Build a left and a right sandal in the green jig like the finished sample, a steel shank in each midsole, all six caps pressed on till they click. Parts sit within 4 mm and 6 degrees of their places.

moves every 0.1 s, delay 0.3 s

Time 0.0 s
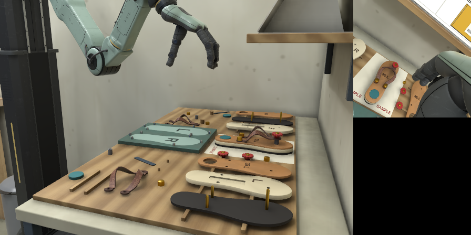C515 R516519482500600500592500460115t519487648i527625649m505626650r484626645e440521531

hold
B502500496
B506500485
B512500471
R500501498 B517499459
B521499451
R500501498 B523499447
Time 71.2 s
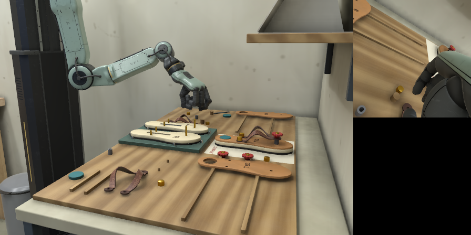C515 R524571548503600499584496445016t522532629i523581631m508553590r487548580e412539563

R511501514500482501500
R511500514500482500500
R511500514500482500500
R510501515500482500500
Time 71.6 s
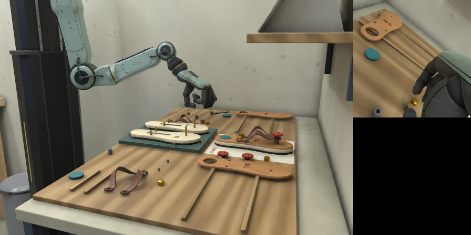C515 R529571555502600499596497471016t522532629i523581631m508553590r487548580e416538562

R511500515501482500500
R511500514501482500500
R511501514500482500500
R511501514500482500500
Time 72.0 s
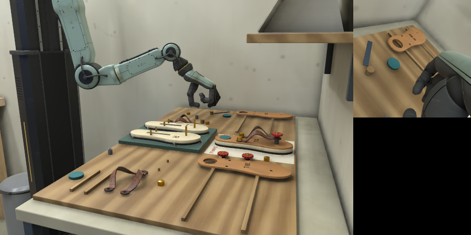C515 R534572562502600499600498499016t522532629i523581631m508553590r487548580e421537562

R510501515500482501500
R511500515500482501500
R511501515501482500500
R511502514501482500500
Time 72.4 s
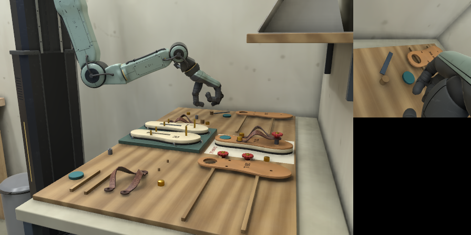C515 R539572568502600499596498528016t522532629i523581631m508553590r487548580e428536561

R511501514500482500500
R511501514500482500500
R511502515501482501500
R511502515501482501500
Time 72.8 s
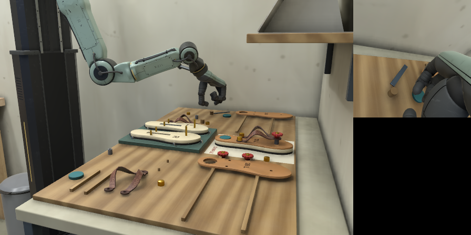C515 R544573575501600500584499554016t522532629i523581631m508553590r487548580e438532560

R511502514500482500500
R511503514500483500500
R511504514501483500500
R510504514501483500500
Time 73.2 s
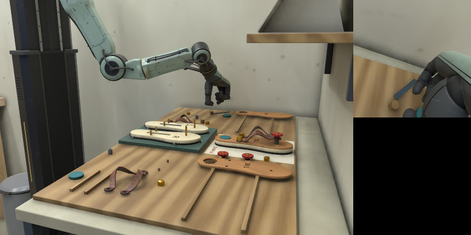C515 R549574582500600500566500575016t522532629i523581631m508553590r487548580e449527560

R509504512500485501500
R507506508500489500500
R505506505500493500500
R502504503500497500500
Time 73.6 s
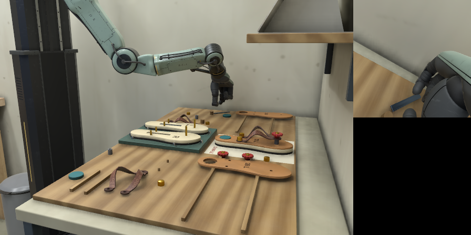C515 R554576589500600500541500591016t522532629i523581631m508553590r487548580e460520561

hold
hold
hold
R499506499
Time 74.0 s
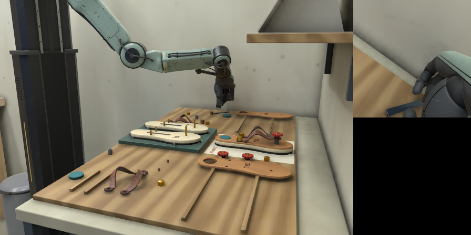C515 R555578590500600500535500594016t522532629i523581631m508553590r487548580e464518562

R500512499
R500514500
R500512500
R500509500
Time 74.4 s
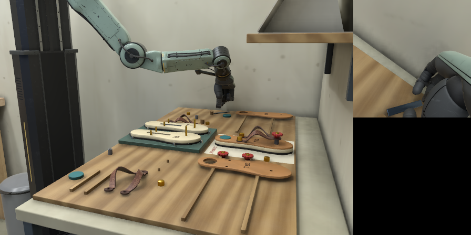C515 R555580590500600500535500594016t522532629i523581631m508553590r487548580e464518561

R500507500
hold
hold
Rt500502500i500499500
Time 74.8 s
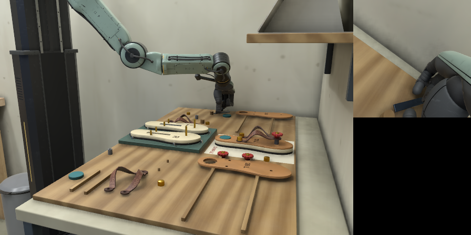C515 R555584590500600500535500594016t522532629i523581631m508553590r487548580e464517561

Rt500505500i500495500
hold
Ri501496501
Ri501496501
Rt500501500i501496501
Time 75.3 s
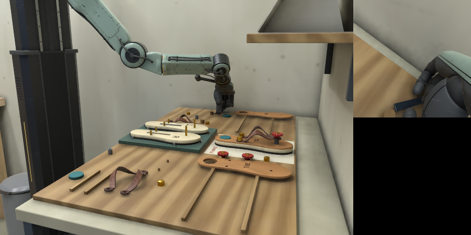C515 R555585590500600500535500594012t522535629i523578630m508553590r487548580e464517561

Rt500502500i500495500
Rt500503500i500495500
R500502499t500501500i500495500
Rt500498500i501495500
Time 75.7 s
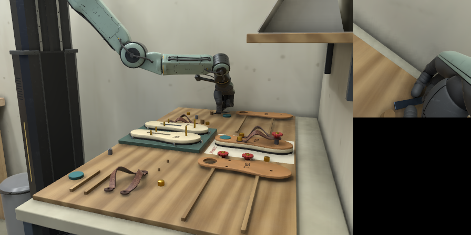C515 R555585590500600500535500594007t522537629i524573631m508553590r487548580e464517561

Rt500499500i500499500
Rt500503499i500498499m500500499r500500499
Rt500506498i500497498m500499496r500500496
Rt501507498i501495498
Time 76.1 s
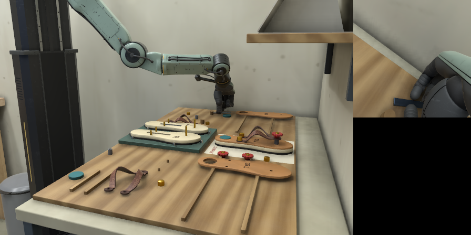C515 R555585590500600500535500594004t522537629i525569630m508553590r487548580e464517561

R500500500500498500500
R500499500500491500500t500503499i500499500
R500499500500485500500t500500499i499503501m500501502r500500502
R501500500500489500500t500498501i499506501m500500503r500500504
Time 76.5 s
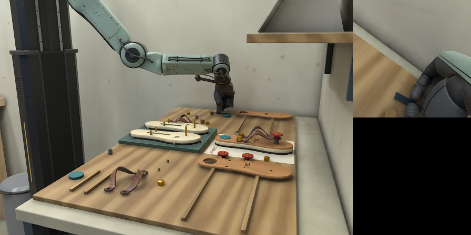C515 R555585590500600500534500594000t522541628i525567629m508552586r487548576e465517561

Rt500500501i500500501m499501503
Rt500503500i500497500m499500500r500501500
Rt501506498i501494498m500500496r500500496
R500501500t500506498i501494498
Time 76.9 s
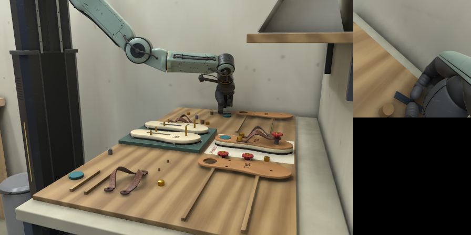C515 R555585590500600500520500598001t522541628i524570630m508552589r487548580e470512561

Rm500500496r500500496
R500501500m500500496r500500497
Rm500500496r500500497
Rm500500496r500501497
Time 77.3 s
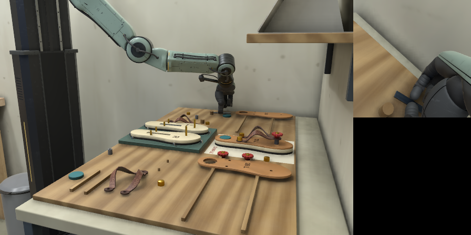C515 R555585590500600500520500598000t522542629i525568630m508552584r487548575e470512561

hold
Rt501506497m500500496r500501497
hold
R500500500m500501498r500501497
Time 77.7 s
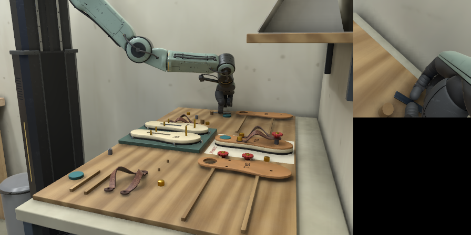C515 R555585590500600500520500598000t522542629i525568631m508552579r487549571e470512561

R500493499
R499486498500502500500
R495481492500508500500i501495497m500501499r500501499
R490480486500513500500
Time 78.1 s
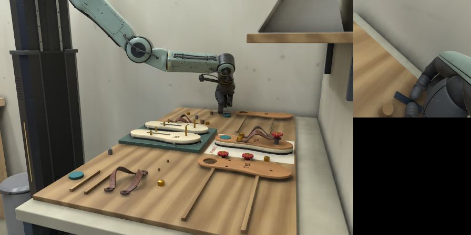C515 R555584590499600500520500598000t522542629i525568631m508553577r487550568e469513561

R487483483500516500500
R487487481500518500500
R487491480500519500500
R487492481500519500500
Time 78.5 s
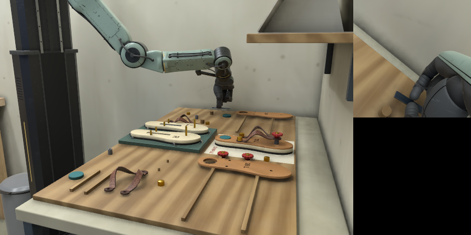C515 R552575585500600500537500593000t522542629i525568631m508554576r487551567e459521559

R487493481500518500500
R487494481500518500500
R487495481499518500500
R487495481499518500500
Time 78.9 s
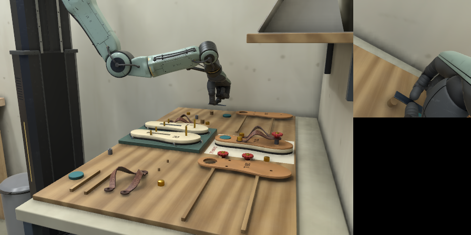C515 R547572577501600500559499580000t522542629i525568631m508554576r487551567e447528558

R488496481500518499500
R488496481500518499500
R487496481500518500500
R487497481500519500500
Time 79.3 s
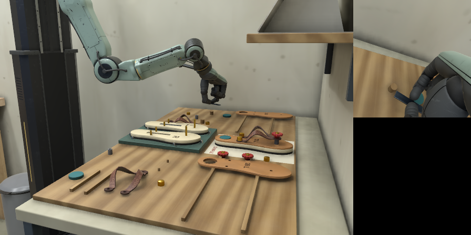C515 R541569568501600500580499560000t522542629i525568631m508554576r487551567e435533558

R487498482500518500500
R487498482500518500500
R488497481499518500500
R488498481499518500500
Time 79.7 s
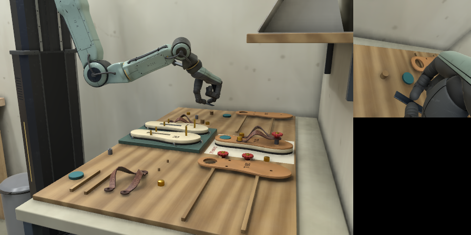C515 R535568558502600500595498532000t522542629i525568631m508554576r487551567e426536558

R487499481500518500500
R487498481500518500500
R488498481500518500500
R488499481500518500500
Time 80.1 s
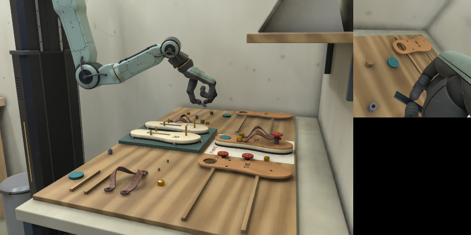C515 R529567550502600500600498504000t522542629i525568631m508554576r487551567e418538560

R488499481499518500500
R488498481499519500500
R487499482500519500500
R487499482500518499500
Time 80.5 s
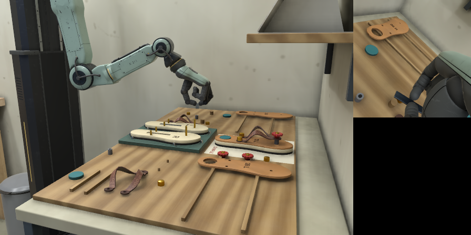C515 R524566542503600500598497479000t522542629i525568631m508554576r487551567e413539560

R488500481500518500500
R488500481500518500500
R488500481500518500500
R488500481500518500500
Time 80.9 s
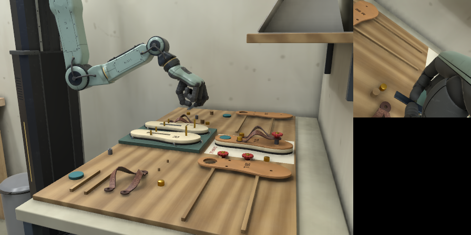C515 R519566533504600500587497451000t522542629i525568631m508554576r487551567e409539561

R488500481500518500500
R487500480500518500500
R487500480500518500500
R488501481500518500500
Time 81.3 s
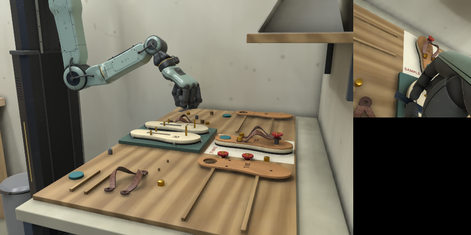C515 R513566524504600499568497426000t522542629i525568631m508554576r487551567e408539561

R489501481500519500500
R488501481500519500500
R487501481500518500500
R487502481500518500500
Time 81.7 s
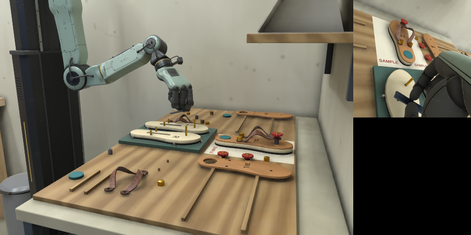C515 R507566515505600499544497410000t522542629i525568631m508554576r487551567e409539561

R488502481500518500500
R488501481500518500500
R488502481501518500500
R488503481501518500500
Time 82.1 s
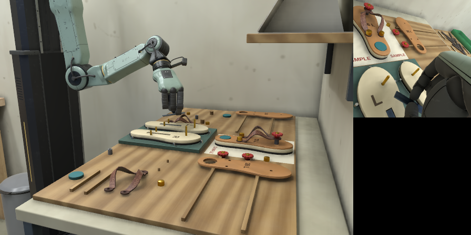C515 R502567507505600498520497402000t522542629i525568631m508554576r487551567e412539560

R488504480500518500500
R488504481500518500500
R488505483501517500500
R490506484500515500500
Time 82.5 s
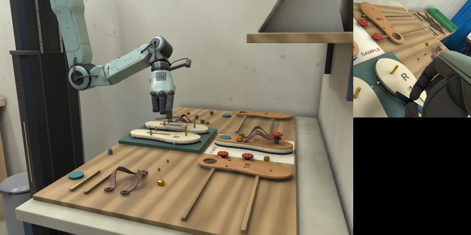C515 R497568498505600498492499400000t522542629i525568631m508554576r487551567e416538557

R492507488500511500500
R495508493500507500500
R498505496500504500500
hold
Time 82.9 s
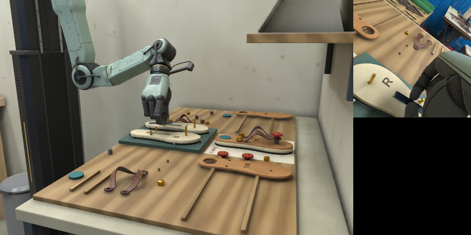C515 R492571490505600498466500406000t522542629i525568631m508554576r487551567e419537555

hold
hold
R500501500500501500500
R500503500500502500500
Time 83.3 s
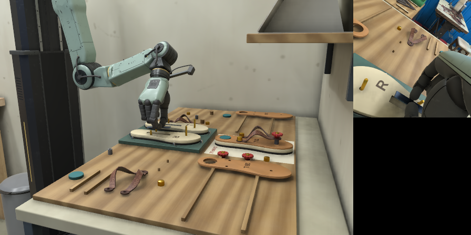C515 R492572489505600498463500407000t522542629i525568631m508554576r487551567e420537554

R500505500500502500500
R500506500
R500507500
R500507500
R499505499
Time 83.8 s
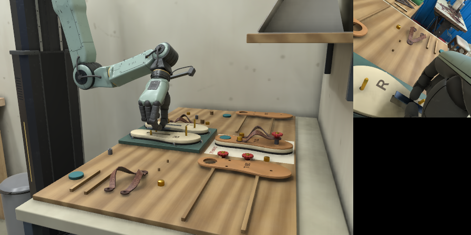C515 R492574489505600498460500408000t522542629i525568631m508554576r487551567e420537554

hold
R500501500
R501501502
R500501502
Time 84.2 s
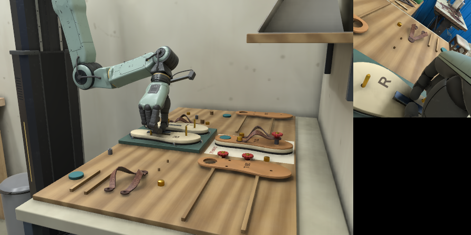C515 R491576489505600498460500408000t522542629i525568631m508554576r487551567e420537554

R498501500t501504498i501496498
Rt500501499i500499499
Rt500499500i500501500
hold
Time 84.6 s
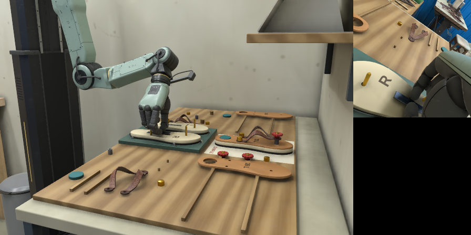C515 R491577489505600498460500408000t522542629i525568631m508554576r487551567e419537555

Rt500499500i500502500
Rt500498500i499504500m500499506r500498505
Rt500499500m500498509r500497507
Rm500498509r500497508
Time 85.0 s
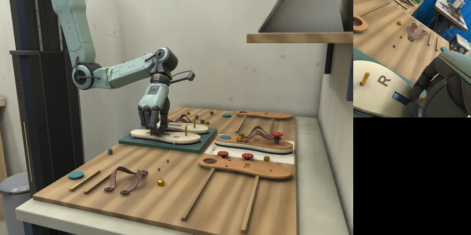C515 R491577489505600498460500408001t522541629i525569630m508554576r487551567e419537555

Rt500503500i500498500m500500509r500499508
Rt500506500i501495500
Rm500501503
Rt500504500i501495500
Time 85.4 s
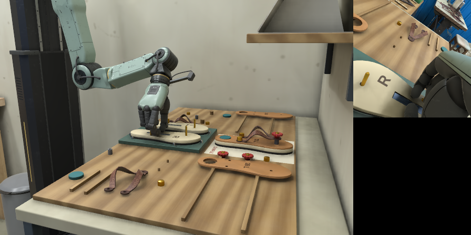C515 R491577489505600498460500408002t522541629i524572631m508552587r487548577e419537555

Rt500503500i500495500
Rt500503500i500495500
Rt500503500
Rt500501499i500498499
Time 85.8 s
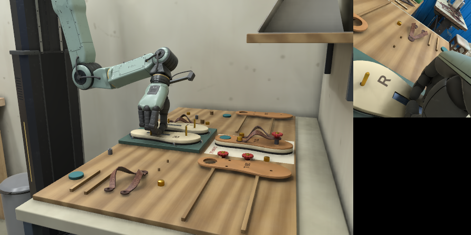C515 R491577489505600498460500408000t522546629i525566631m508552590r487548580e419537555

Rt500502498i500497498m500500497r500500498
Rm500499496r500500496
Rt500502499m500500496
R500499500i500498499r500500497
R501492499t500499500i500501500r499500500
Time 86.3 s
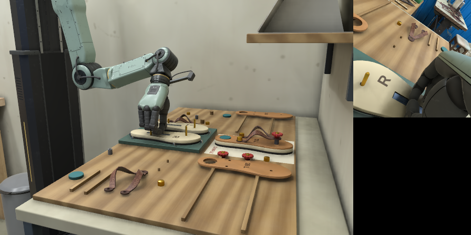C515 R491577489505600498460500408000t522548628i525563631m508552588r487548578e419537555

R504485497m500500502r500500503
R512480488499500498500t500496500i499506500m500499504r500500504
R522479478498500497500t500493500i499509500r500500503
R530483470498499496500i499507500m500500503r500500502
